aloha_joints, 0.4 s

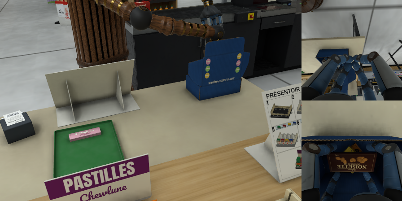R joints -6 68 -93 57 73 -76 46, 690 192 52, 0 0 -100, 94 34 0, 128, tips 0 -74 179, 73 0 178, 0 74 178, -74 0 179. L joints 97 92 -110 134 67 -50 -29, 519 438 239, 41 -16 -90, -26 92 -28, 12, tips 0 20 176, 11 4 176, -1 -13 176, -11 2 176. Torso joints 439. Base. Camera 1477 -1027 735, -64 59 -49, 70 72 -5
[1.698, 1.599, -1.921, 2.333, 1.178, -0.867, -0.510, 0.06, 0.000, 0.020, 0.176, 0.011, 0.004, 0.176, -0.001, -0.013, 0.176, -0.011, 0.002, 0.176, -0.103, 1.195, -1.630, 1.000, 1.278, -1.321, 0.809, 0.65, 0.000, -0.074, 0.179, 0.073, 0.000, 0.178, 0.000, 0.074, 0.178, -0.074, 0.000, 0.179, 0.439, 0.000, 0.000, 0.000]

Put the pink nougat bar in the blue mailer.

[1.698, 1.599, -1.921, 2.333, 1.177, -0.867, -0.510, 0.00, 0.000, -0.001, 0.164, -0.017, 0.002, 0.156, -0.001, 0.013, 0.157, 0.014, 0.003, 0.157, -0.096, 1.194, -1.631, 1.011, 1.276, -1.324, 0.814, 0.65, 0.000, -0.074, 0.179, 0.073, -0.001, 0.178, 0.000, 0.073, 0.178, -0.073, 0.000, 0.179, 0.439, 0.000, 0.000, 0.000]
